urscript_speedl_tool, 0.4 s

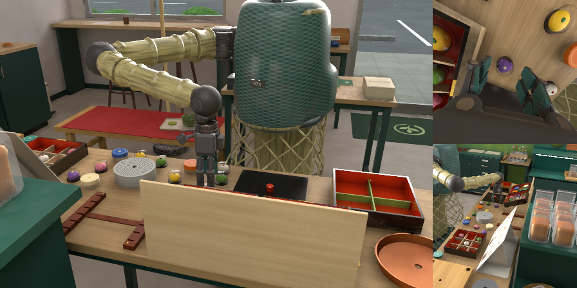R -33 547 969, 0 100 1, 12 -1 99, 62. Base. Camera 1460, -1 42 91, 100 1 0

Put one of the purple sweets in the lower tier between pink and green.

speedl(in_tool([-0.001, 0.001, 0.055, 0.00, 0.00, 0.00]), a=5)
rq_move(115)
set_base([0.000, 0.000, 0.000])
